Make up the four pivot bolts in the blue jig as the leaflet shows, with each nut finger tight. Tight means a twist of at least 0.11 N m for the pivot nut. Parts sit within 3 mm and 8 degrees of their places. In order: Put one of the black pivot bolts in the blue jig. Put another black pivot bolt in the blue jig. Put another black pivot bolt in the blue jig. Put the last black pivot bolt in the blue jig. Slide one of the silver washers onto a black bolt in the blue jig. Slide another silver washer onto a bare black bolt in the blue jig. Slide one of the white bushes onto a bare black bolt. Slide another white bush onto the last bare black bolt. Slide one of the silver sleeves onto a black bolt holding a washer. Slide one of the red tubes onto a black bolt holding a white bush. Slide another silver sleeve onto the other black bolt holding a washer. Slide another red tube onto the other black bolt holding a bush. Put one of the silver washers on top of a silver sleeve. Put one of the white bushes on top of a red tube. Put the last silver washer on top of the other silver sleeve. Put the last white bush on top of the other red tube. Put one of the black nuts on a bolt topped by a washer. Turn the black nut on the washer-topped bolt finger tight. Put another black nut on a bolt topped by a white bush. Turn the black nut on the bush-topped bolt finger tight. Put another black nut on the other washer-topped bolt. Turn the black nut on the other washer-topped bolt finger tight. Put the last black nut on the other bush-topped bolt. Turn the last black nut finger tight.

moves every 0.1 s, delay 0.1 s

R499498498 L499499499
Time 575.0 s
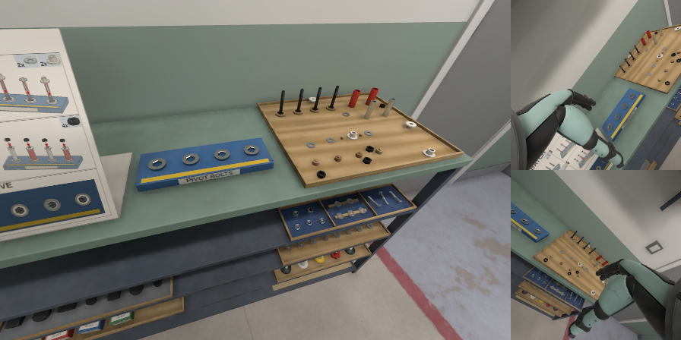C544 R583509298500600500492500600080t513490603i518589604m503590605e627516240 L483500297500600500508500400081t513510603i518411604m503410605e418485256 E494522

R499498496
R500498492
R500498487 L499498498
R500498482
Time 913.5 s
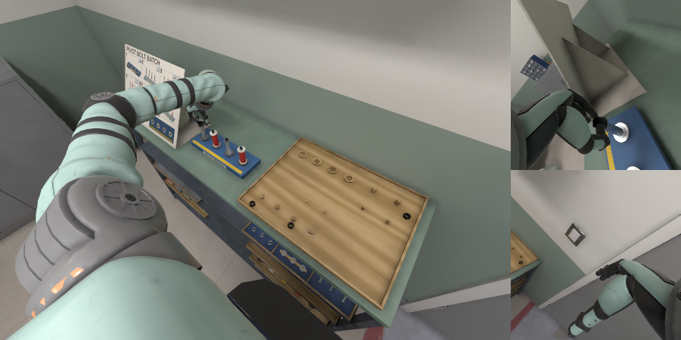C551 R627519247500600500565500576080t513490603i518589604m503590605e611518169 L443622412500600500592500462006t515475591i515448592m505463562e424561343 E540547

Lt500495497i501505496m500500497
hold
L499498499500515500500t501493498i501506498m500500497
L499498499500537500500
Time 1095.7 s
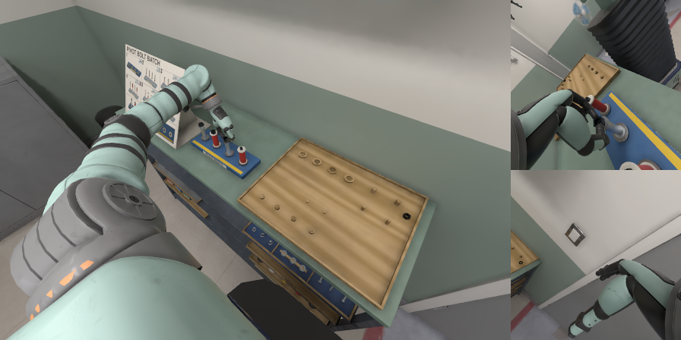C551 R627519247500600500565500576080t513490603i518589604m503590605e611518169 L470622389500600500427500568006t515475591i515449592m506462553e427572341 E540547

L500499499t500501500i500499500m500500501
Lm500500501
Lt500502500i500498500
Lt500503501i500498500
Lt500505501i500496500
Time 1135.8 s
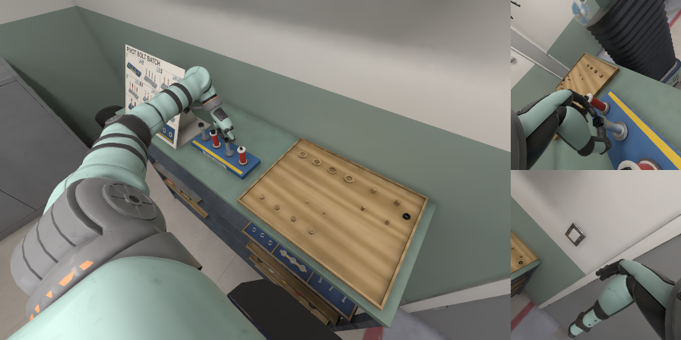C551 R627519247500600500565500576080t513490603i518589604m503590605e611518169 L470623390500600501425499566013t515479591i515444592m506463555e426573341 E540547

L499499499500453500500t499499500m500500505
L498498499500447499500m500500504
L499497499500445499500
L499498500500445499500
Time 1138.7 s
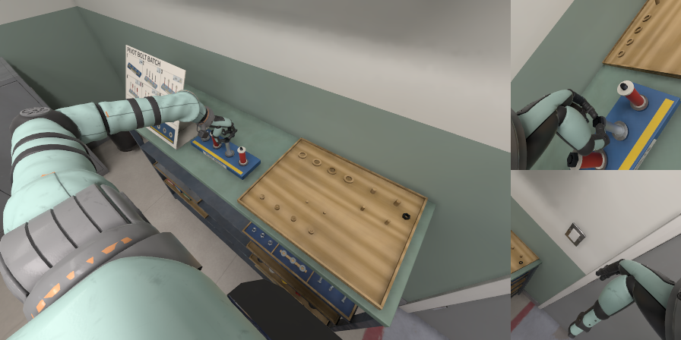C551 R627519248500600500565500576080t513490603i518589604m503590605e611518170 L470624390498600500411498454006t515474590i515449591m506463556e404564328 E540547

L501498498500555499500
L501499498499555499500
L501499498499555500500m500499498
L501498498500551500500
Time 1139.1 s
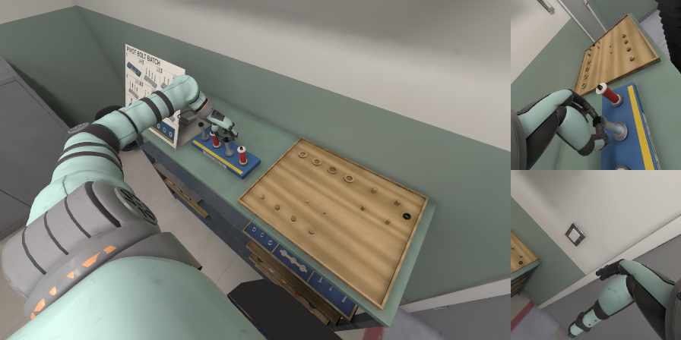C551 R627519247500600500565500576080t513490603i518589604m503590605e611518169 L470624390500600500406500535006t515474590i515449591m506463554e420573338 E540547

L500498499501531501500
L499498499500510501500
L499498498
hold
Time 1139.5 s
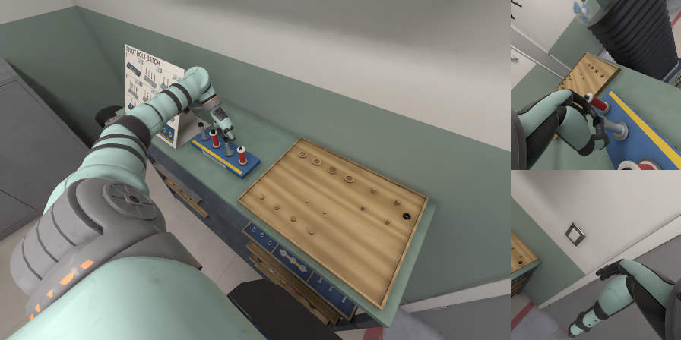C551 R627519247500600500565500576080t513490603i518589604m503590605e611518169 L470623390501600500426500568006t515474590i515449591m506462552e427573341 E540547

Lt500495498i501505497
L500498499t500498499i500502499
Lt500501500i500499500
hold
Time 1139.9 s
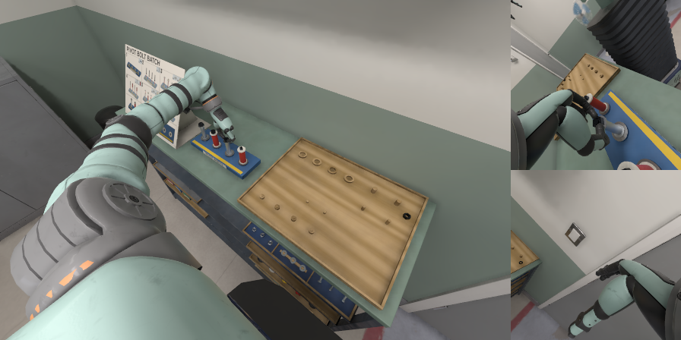C551 R627519247500600500565500576080t513490603i518589604m503590605e611518169 L470623390500600500426500568007t515475590i515449591m506462552e427573341 E540547

Lt500502500i500498500
Lt500503500i500498500
Lt500504500i500497500
Lt500502500
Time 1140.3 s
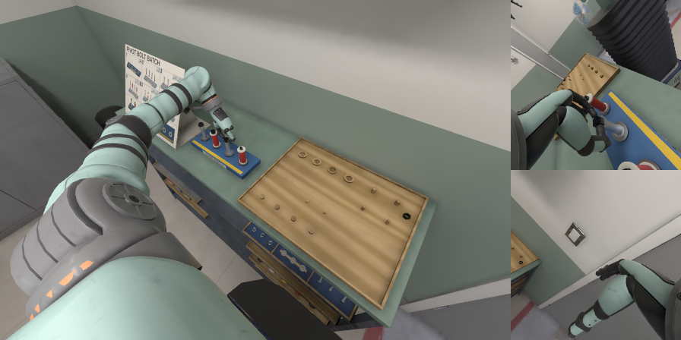C551 R627519247500600500565500576080t513490603i518589604m503590605e611518169 L470623390500600500426500568011t515478590i515446592m506462552e427573341 E540547

L500498499500498500500i499497500m500501504
L500499499500482500500t499499500m500501505
L499499499500463501500m500500506
L498498499500454500500m500500505
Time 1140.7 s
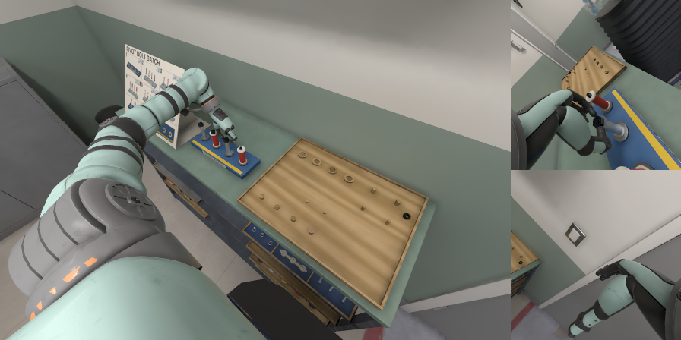C551 R627519247500600500565500576080t513490603i518589604m503590605e611518169 L470624390499600500410499544013t514478590i514443592m506463557e420573337 E540547

L498498499501453499500m500500505
L499498500501453499500
L500498500500452499500
L500499500500452500500
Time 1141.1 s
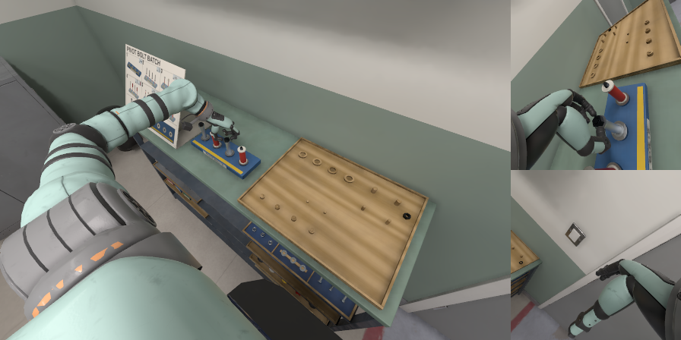C551 R627519247500600500565500576080t513490603i518589604m503590605e611518169 L470624390499600499404498473012t514478590i514443592m506463562e406566329 E540547

L500499499501453500500
L500498498501455499500e494472498
L500498497500456499500
L499498499501456500500
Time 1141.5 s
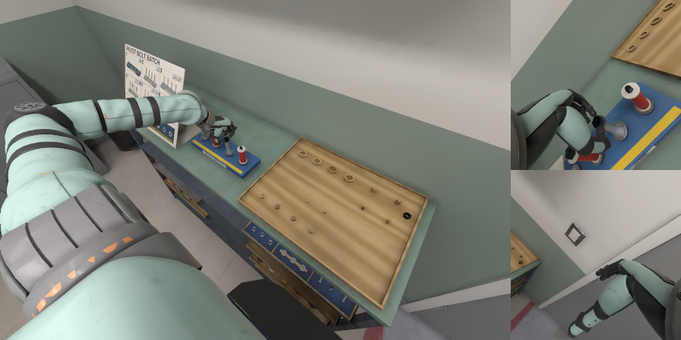C551 R627518247500600500565500576080t513490603i518589604m503590605e611518170 L469623390499600498445498417012t514478590i514443592m506463562e402555328 E540547

L499497500502455500500
L499497500502467500500
L500497500501486500500
hold
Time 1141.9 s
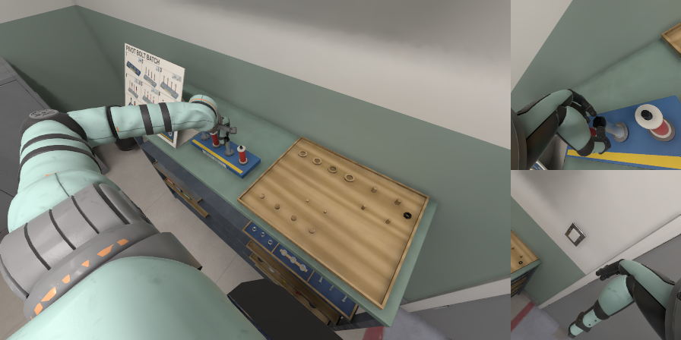C551 R627518247500600500565500576080t513490603i518589604m503590605e611518169 L469623390500600499488499401012t514478590i514443592m506463562e404560329 E540547

L499499499
Lt500499500i500501500
Lt501495500i501505500
hold
Li501505500
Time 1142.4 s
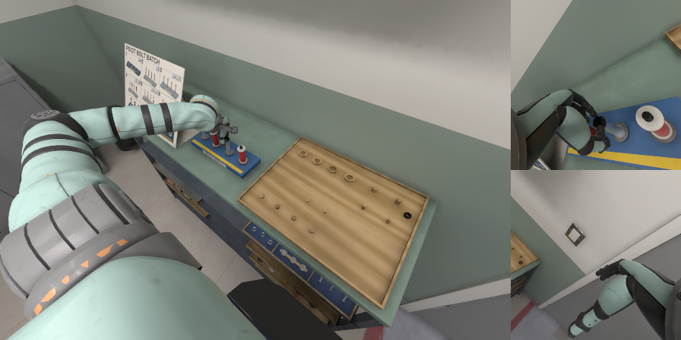C551 R627518247500600500565500576080t513490603i518589604m503590605e611518169 L469623390500600499488499401008t515475590i515446592m506463562e404560329 E540547

Lt500499500i500505500
Lt500499499i500504498
Lt501492496i502509495m500500498
Lt502486492i503513491m500500497
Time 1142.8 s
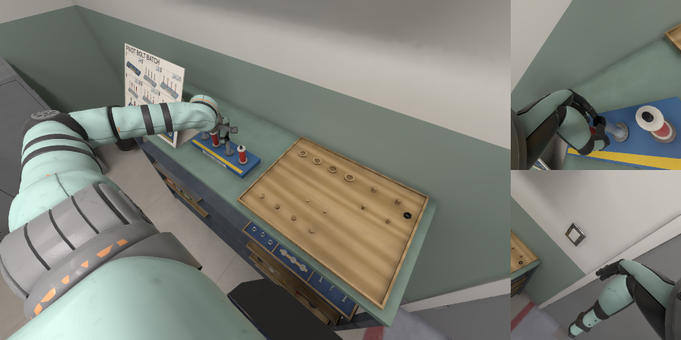C551 R627518247500600500565500576080t513490603i518589604m503590605e611518169 L469623390500600499488499401006t515475590i515449591m506463562e404560329 E540547

Lt502485492
L500499499500514500500t502483492i503515491m500500497
L500499498500534500500
L500499498500543500500t501484492m500500497e495483496
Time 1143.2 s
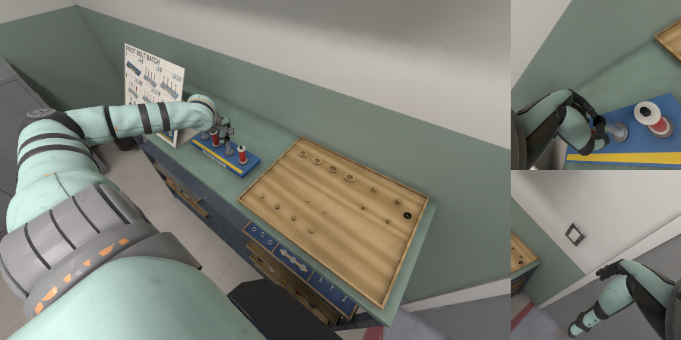C551 R627518247500600500565500576080t513490603i518589604m503590605e611518170 L469623390499600499464499407005t516474590i515449591m506463558e402556328 E540547

L500499499500543500500
L499499500500543499500
L499499501500543499500m500500498e503523501
L501499501500544499500
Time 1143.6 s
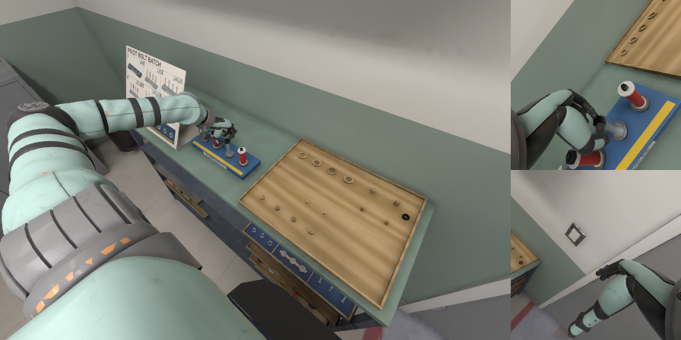C551 R627519248500600500565500576080t513490603i518589604m503590605e611518169 L470624391499600500414499449005t516474590i515449591m506463556e403559328 E540547

L501499499500546499500
L501498498500547499500m500499498
L501498497500547500500
L501498498500541500500
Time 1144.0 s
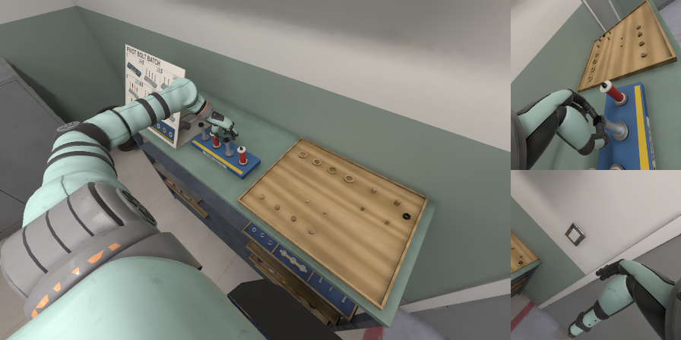C551 R627519247500600500565500576080t513490603i518589604m503590605e611518169 L470624390500600501402500517005t516474590i515449591m506462553e413571334 E540547

L500498498500527500500
L500498498500517501500
L500498498500514501500
L499498498500514501500
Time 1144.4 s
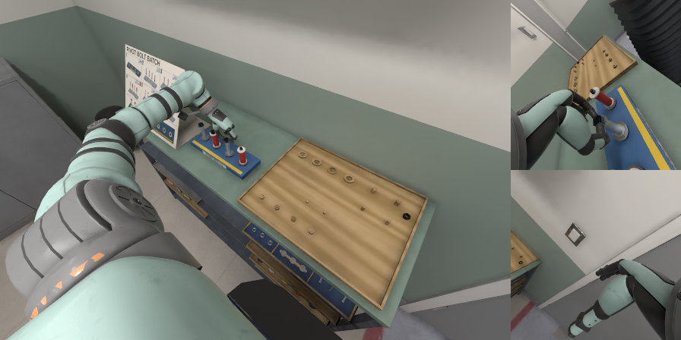C551 R627519247500600500565500576080t513490603i518589604m503590605e611518169 L470624390501600501413500548006t516474590i515449592m506462553e421572338 E540547

L499498498500514501500
L500499498500513501500
L500499498500513500500
L499498498500511500500
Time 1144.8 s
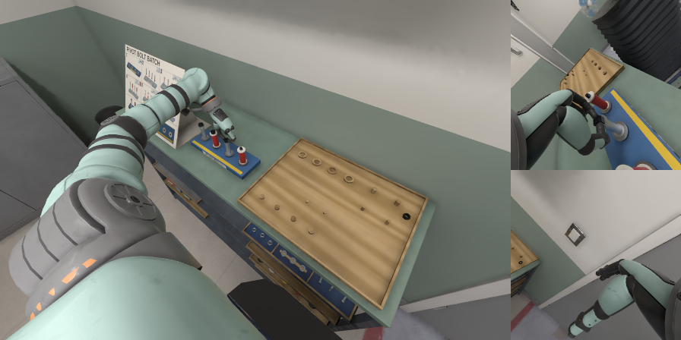C551 R627519247500600500565500576080t513490603i518589604m503590605e611518169 L470624390500600501424500566006t516474591i515449592m506462553e426573341 E540547

hold
L499499499500502500500
hold
hold
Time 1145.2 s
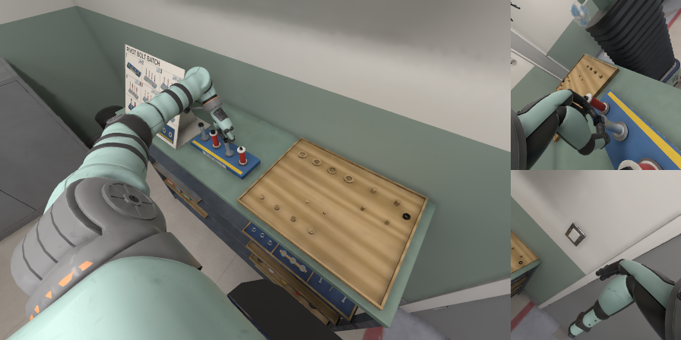C551 R627519247500600500565500576080t513490603i518589604m503590605e611518169 L470624390500600501428500569006t516474591i515449592m506462553e428573342 E540547

Lt499486492i503514492
Lt498489494i502512494
Lt498491495i502510495
Lt498492496i502509496
Lt498493496i502508496
Lt498494497i502507497
Lt498496498i501505498
Lt500498499i500502499
Lt500501500i499500500
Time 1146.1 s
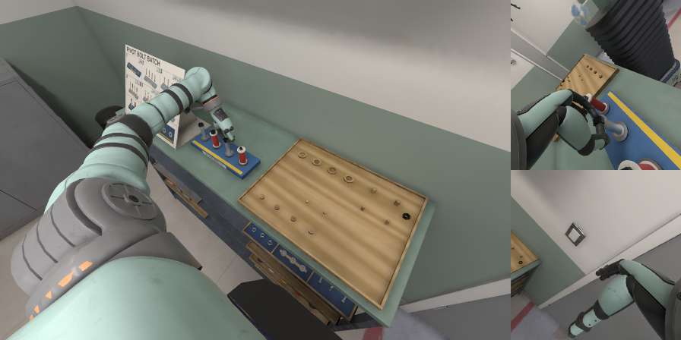C551 R627519247500600500565500576080t513490603i518589604m503590605e611518169 L470624390500600500428500569006t516474590i516449592m506462553e428573342 E540547

Li499499500
L500498499t500502500i500498500
Lt500503501i500497500
Lt500505501i500496499
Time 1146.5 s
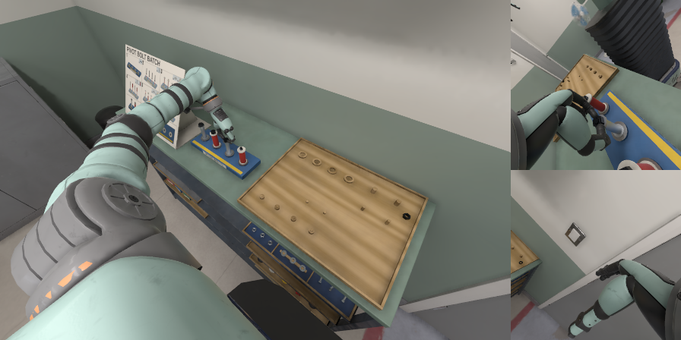C551 R627519247500600500565500576080t513490603i518589604m503590605e611518169 L470624390500600500428500569009t516476590i515447592m506462553e428573342 E540547

Lt500502500i500497500
Lt499500500m500501503
Lt499499499m500500505
Lm500500505
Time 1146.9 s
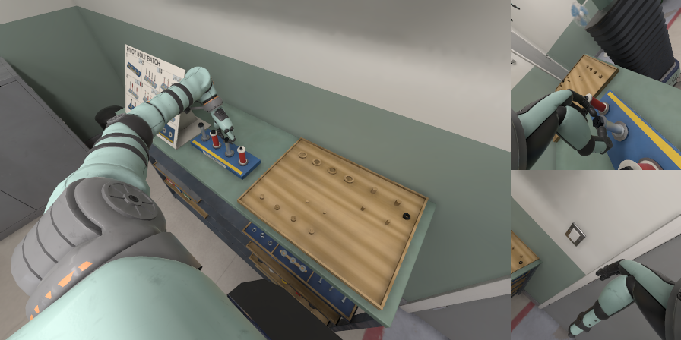C551 R627519247500600500565500576080t513490603i518589604m503590605e611518169 L470624390500600500428500569013t515479591i515443592m506463554e428573342 E540547

Lm499500505
Lm499501504
Lm500501504
hold
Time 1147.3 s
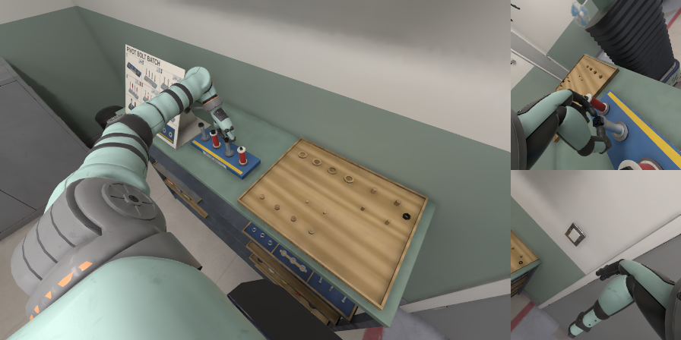C551 R627519247500600500565500576080t513490603i518589604m503590605e611518169 L470624390500600500428500569012t515478590i515443592m505463560e428573342 E540547

L500499498500498500500
L500499498500490500500
L499498499500483501500
L499498499500488500500
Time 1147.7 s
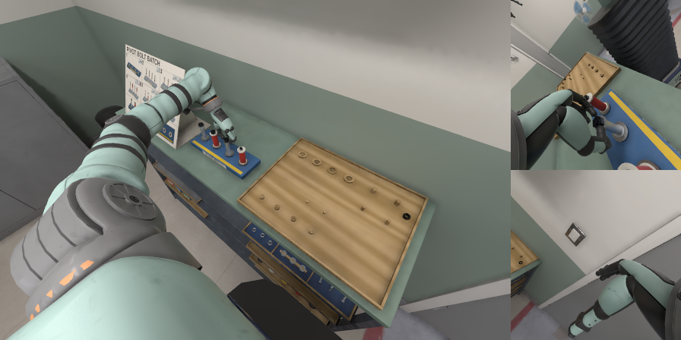C551 R627519247500600500565500576080t513490603i518589604m503590605e611518169 L470624390500600500421500561012t515478590i515443592m506464562e424573340 E540547

hold
hold
L500498499500500500500
L500498499t500497500i500503499
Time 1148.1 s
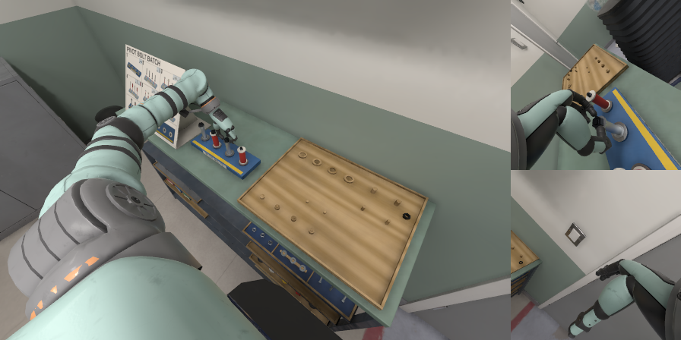C551 R627519247500600500565500576080t513490603i518589604m503590605e611518169 L470624390500600500417500556012t515478590i515443592m506463562e423573340 E540547

Lt500495501i500505500
Lt500496500i500505500
Lt500497500i501505500
Lt499502499i500501499
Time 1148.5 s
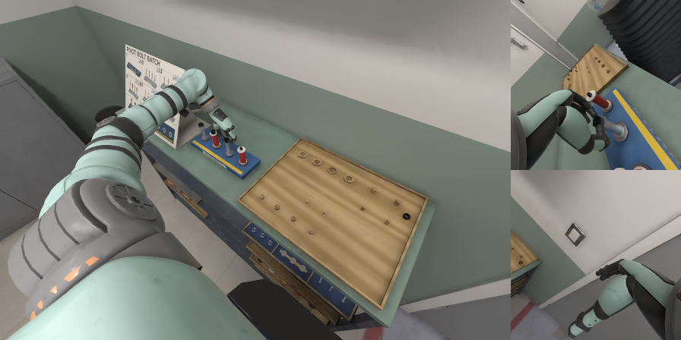C551 R627519247500600500565500576080t513490603i518589604m503590605e611518169 L470624390500600500417500556007t515475591i515447592m506464562e423573340 E540547

Lt500496497i501506496m500500499
Lt501489494i502511493m500500497
Lt502484493i503514492
Lm500500497
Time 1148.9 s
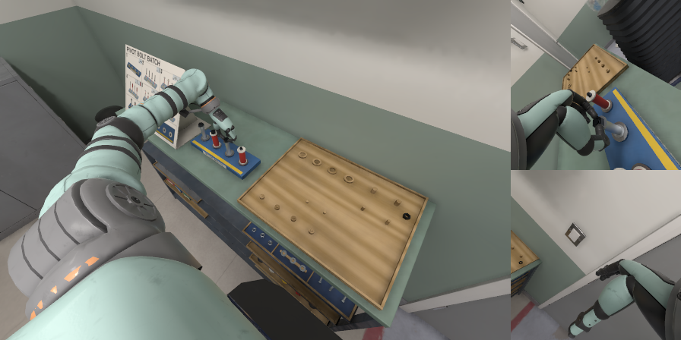C551 R627519247500600500565500576080t513490603i518589604m503590605e611518169 L470624390500600500417500556006t515475590i515449591m506463560e423573340 E540547

L499498499500504500500t502484493i503515492m500500497
L500499499500508500500t502484492
L500499499500510500500i503516491m500500497
L500499499500510500500
